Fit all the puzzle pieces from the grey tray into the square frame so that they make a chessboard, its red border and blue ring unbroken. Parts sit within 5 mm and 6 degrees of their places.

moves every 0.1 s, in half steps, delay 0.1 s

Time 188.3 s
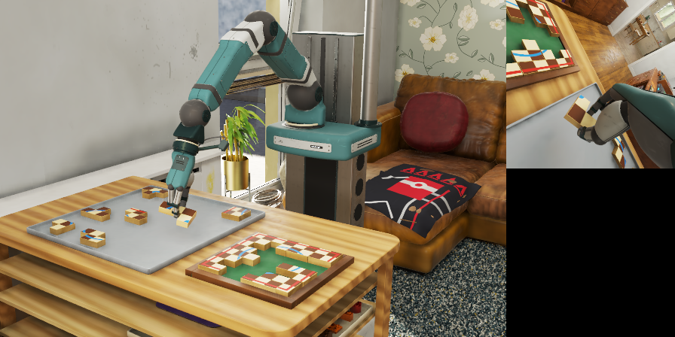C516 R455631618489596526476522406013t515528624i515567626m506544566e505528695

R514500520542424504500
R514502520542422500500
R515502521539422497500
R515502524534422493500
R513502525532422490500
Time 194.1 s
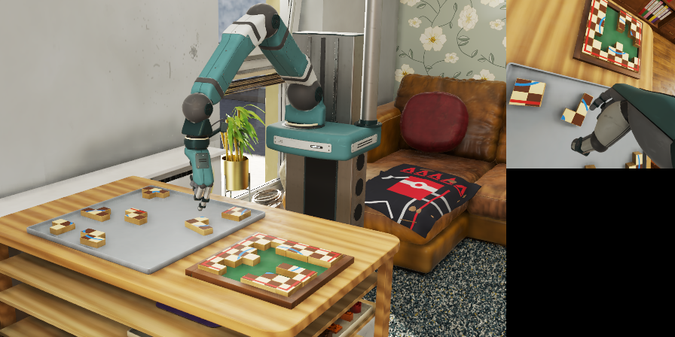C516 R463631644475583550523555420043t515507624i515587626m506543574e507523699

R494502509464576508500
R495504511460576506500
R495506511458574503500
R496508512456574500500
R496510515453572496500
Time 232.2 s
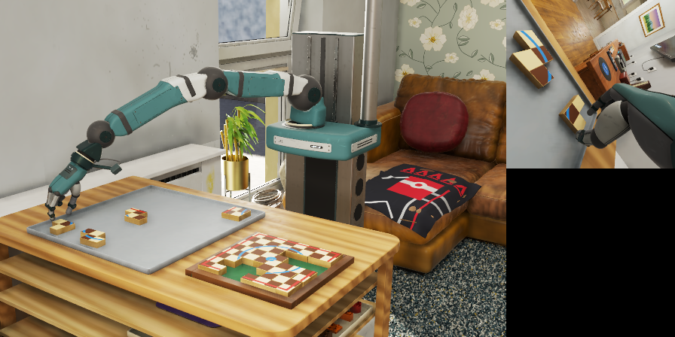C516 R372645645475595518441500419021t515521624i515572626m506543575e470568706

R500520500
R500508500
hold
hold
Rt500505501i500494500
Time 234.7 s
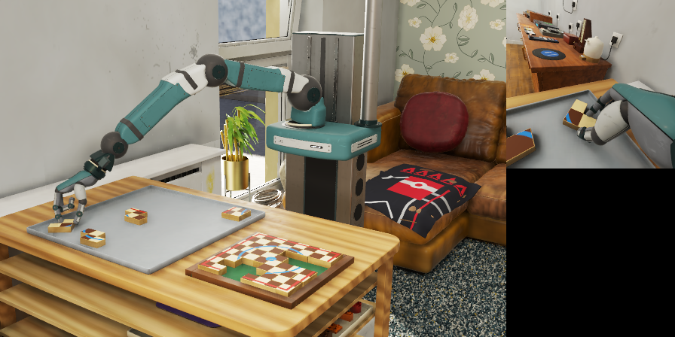C516 R377650646500590456400500500013t515527625i515566626m507544564e470559710

R513452491514484500500
R533452484514482500500
R567460470508482501500
R600472458503482500500
R617482451502482499500
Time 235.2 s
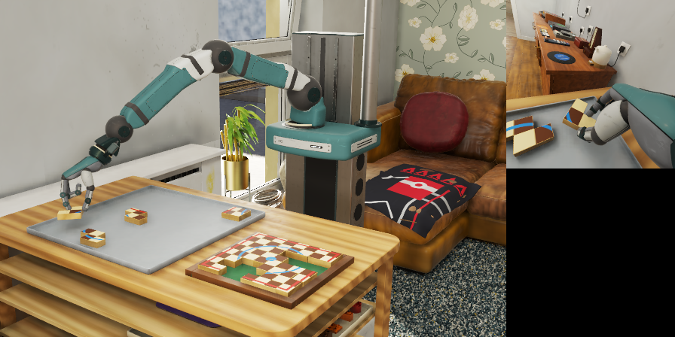C516 R386639642504593464401500488013t515527625i515566626m507544564e475549709

R621488449502482499500
R622494448500482500500
R625494448500482500500
R624496446500480500500
R624498446502480499500
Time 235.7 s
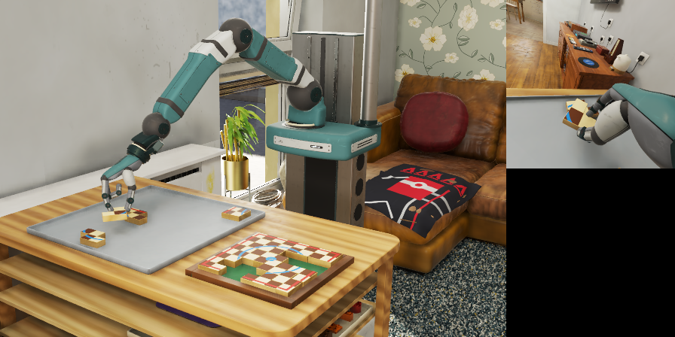C516 R417635630509593465404499472013t515527625i515566626m507544564e488534705

R624500446500480497500
R624498446499480498500
R624500446500478500500
R624502446500478500500
R624504446502478499500
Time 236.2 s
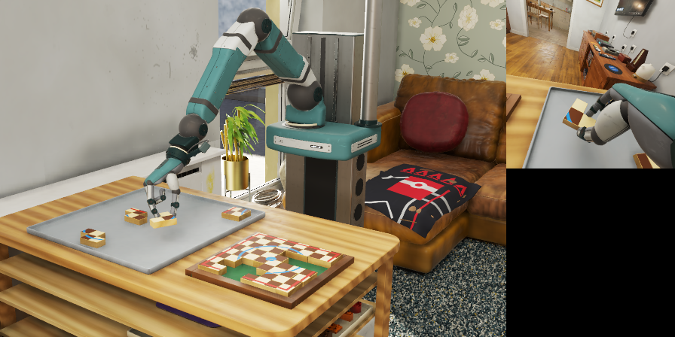C516 R448635618516593468411499454013t515527625i515566626m507544564e501526700

R627504447502476499500
R627504447500476500500
R627506447499476498500
R625506448499478498500
R625508448500476500500
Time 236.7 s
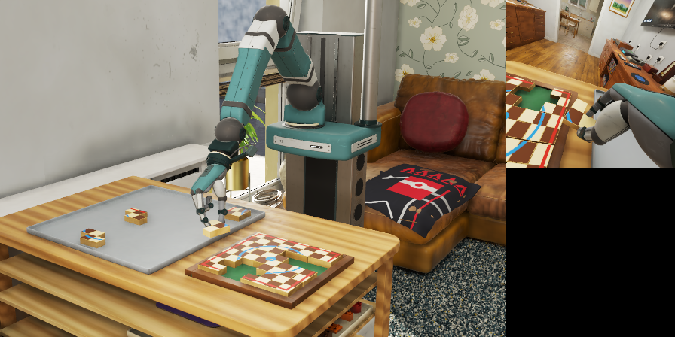C516 R480636605522593472422500437013t515527625i515566626m507544564e513524695

R625510448500476500500
R623514449500476500500
R619518450499478498500
R614522453499480498500
R589524464499484498500
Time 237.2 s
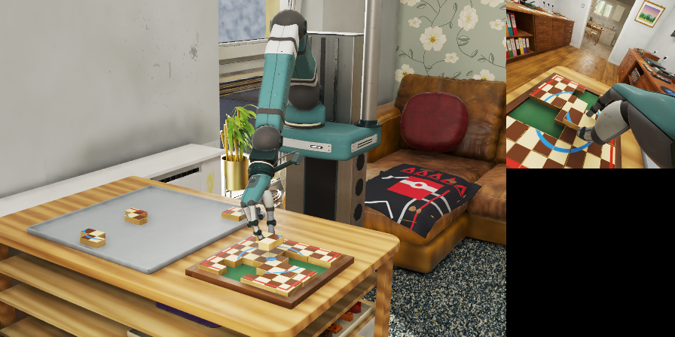C516 R510639592528593477437500423013t515527625i515566626m507544564e525527688

R560524477500490500500
R529518489
R512508496500498500500
hold
hold
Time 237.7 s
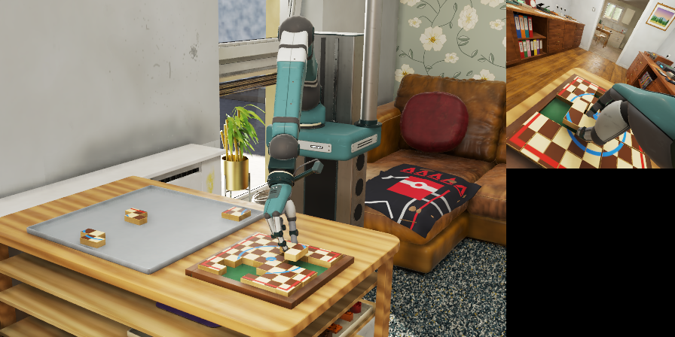C516 R521643588529593480442500418013t515527625i515566626m507544564e530531683

R498504501498504497500
R498508501497506495500
R498514504497506495500
R498516501
R500516500
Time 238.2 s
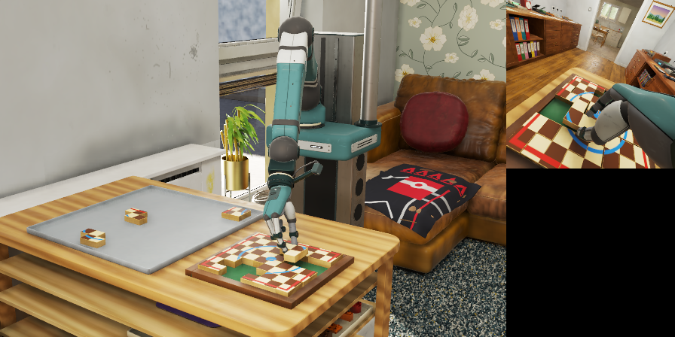C516 R521644588531592477439500420013t515527625i515566626m507544564e530532683

R500514500
R500510500
R499506498
R500502500
R501502502
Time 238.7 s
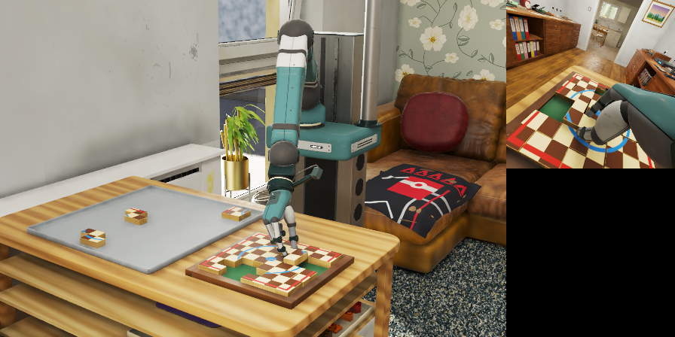C516 R521646588531592477439500420013t515527625i515566626m507544564e529533682

hold
R500502500
R498502501
hold
R498502501
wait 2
Rt501504499i500495499
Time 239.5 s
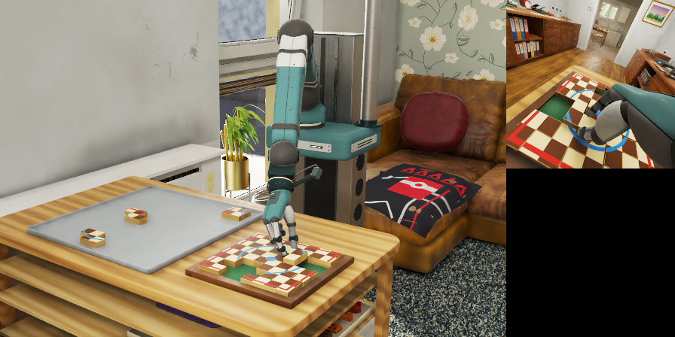C516 R521646589531592477439500420013t515527625i515566626m507544564e529533682

Rt500499500i500499500
Rt500498500i500502500
Rt500496500i500505500
Rt500495500i500508500m500500502
Rt500497500i500505500m500500506
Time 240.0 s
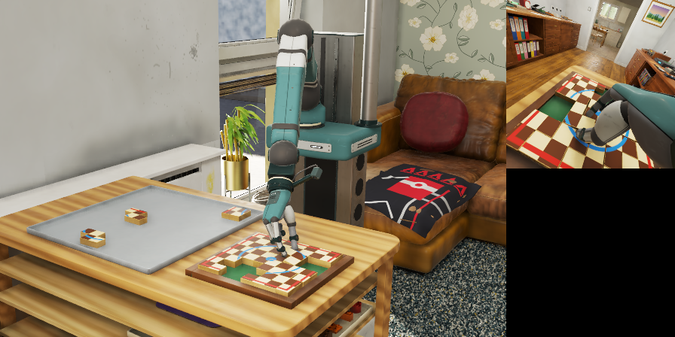C516 R521646589531592477439500420017t515524625i515568626m507544564e529533682

Ri500503499m500500506
Ri500500499m500500506
R500494500t500501500i500499500m500500504
R500480500i500499500
R500470500m500500502
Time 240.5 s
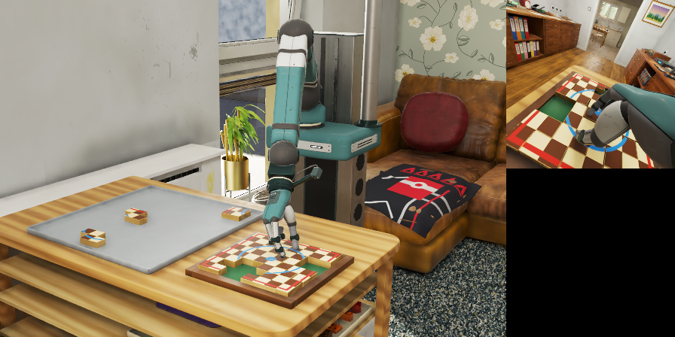C516 R521646589531592477439500421022t515521625i515573625m507543572e529533682

R500468500
R500478500
R500490500
hold
hold
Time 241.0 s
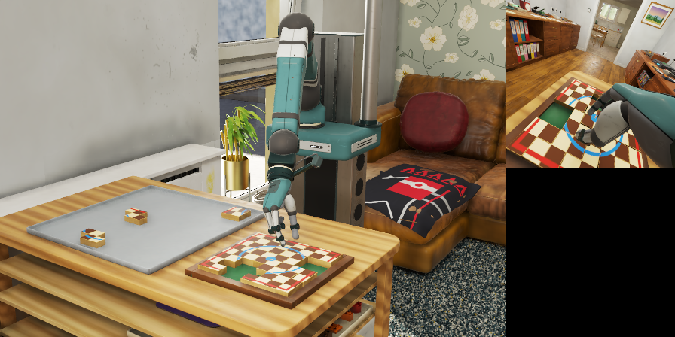C516 R521639588531592476439500421021t515522625i515572625m507543574e530529685

hold
R489486523502498503500t500488500i500511500
R479470549505498507500t500485500i500515500
R465466579507496510500i500512500
R459476601509494513500
